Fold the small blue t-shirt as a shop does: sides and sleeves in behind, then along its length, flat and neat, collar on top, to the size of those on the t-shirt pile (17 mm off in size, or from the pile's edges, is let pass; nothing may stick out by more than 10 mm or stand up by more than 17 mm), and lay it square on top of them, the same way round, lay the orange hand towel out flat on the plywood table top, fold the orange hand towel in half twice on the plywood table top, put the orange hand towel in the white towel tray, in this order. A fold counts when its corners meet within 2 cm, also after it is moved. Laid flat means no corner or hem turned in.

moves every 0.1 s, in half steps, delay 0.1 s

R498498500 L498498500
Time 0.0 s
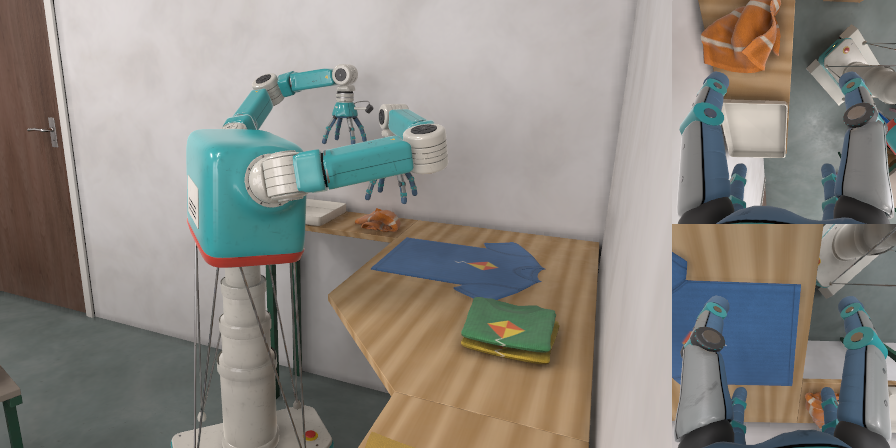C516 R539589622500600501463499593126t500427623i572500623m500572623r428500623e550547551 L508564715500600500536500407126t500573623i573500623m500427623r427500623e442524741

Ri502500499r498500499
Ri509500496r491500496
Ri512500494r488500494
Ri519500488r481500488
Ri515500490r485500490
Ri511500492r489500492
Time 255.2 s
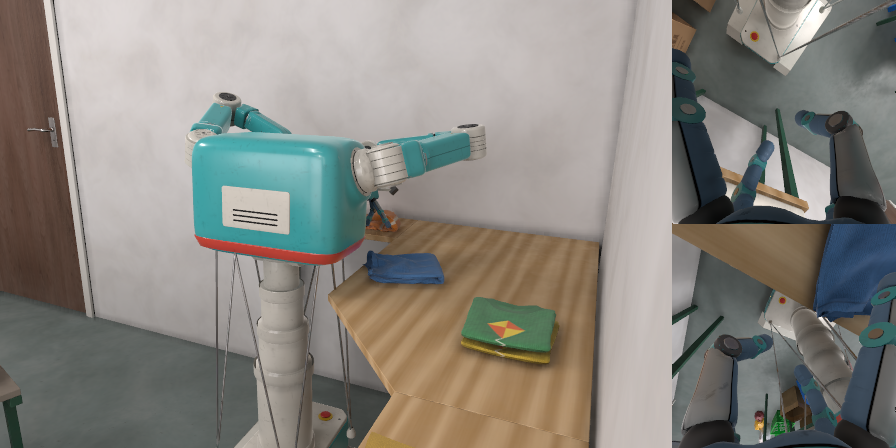C516 R518617647493599492438489423035t500476623i597500608m500524623r404500608e591554640 L460617674491599489450486415035t500524623i596500608m500476623r406500610e401538708

B488554598
B490556593
B492558588
B496560584
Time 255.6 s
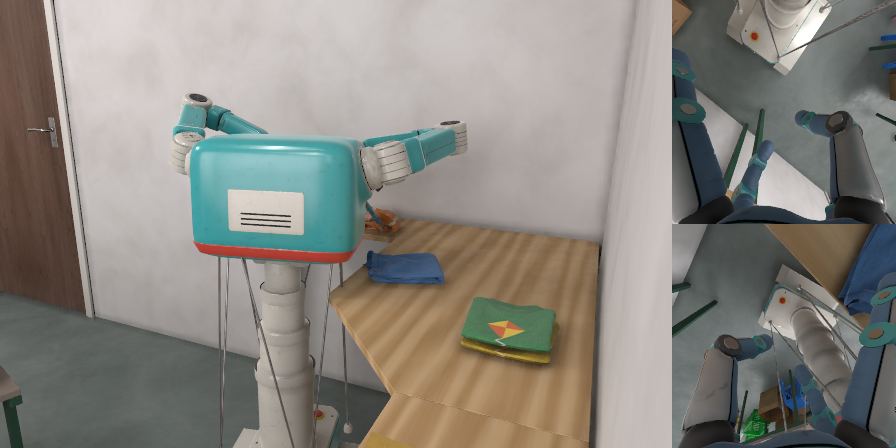C516 R510617652494599491452489413035t500476623i597500608m500524623r404500608e585554656 L448617669493599488466486407035t500524623i596500608m500476623r406500610e386538694

B498562581
B500563567
B502566538
R504498498 B503568519
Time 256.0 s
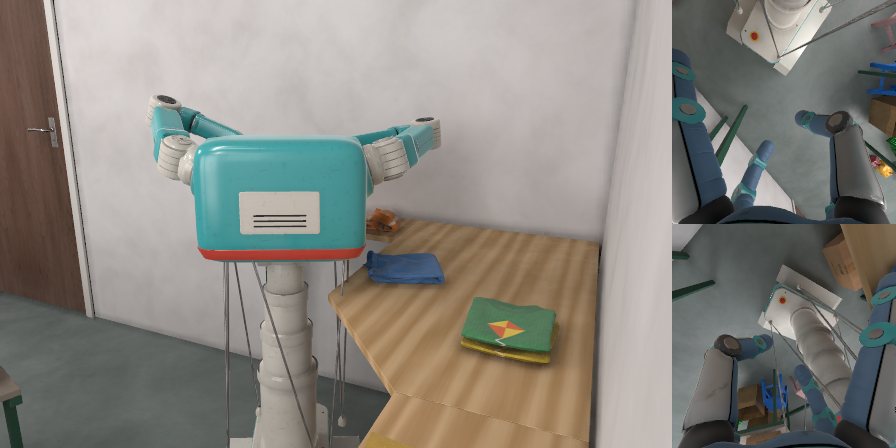C516 R496617661497599490476489403035t500476623i597500608m500524623r404500608e566554685 L432617661496599487491486401035t500524623i596500608m500476623r406500610e365538669

L504498500 B502570511
L502496498 B500570519
B499570527
B500570531
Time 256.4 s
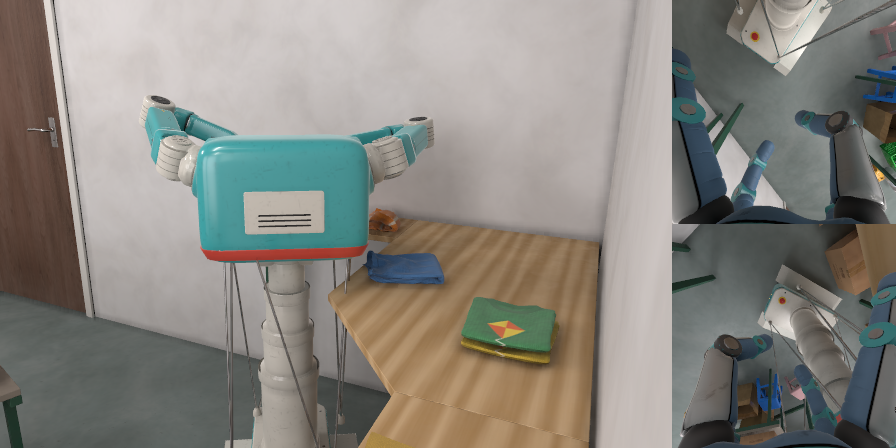C516 R496617661497599490477489403035t500476623i597500608m500524623r404500608e566554685 L432617661497599487492486401035t500524623i596500608m500476623r406500610e365538668

B502570527
B502571499
B494573470
L510496497 B478571478
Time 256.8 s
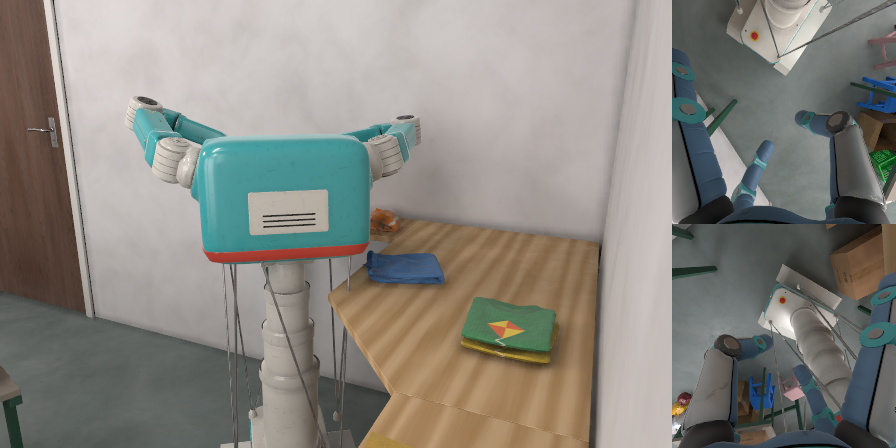C516 R491617664498599489483489402035t500476623i597500608m500524623r404500608e561554691 L427617660498599486498486401035t500524623i596500608m500476623r406500610e361538663

L501494486502502500500 B465566500
R494494494 B457564491
B449563478
B443561472
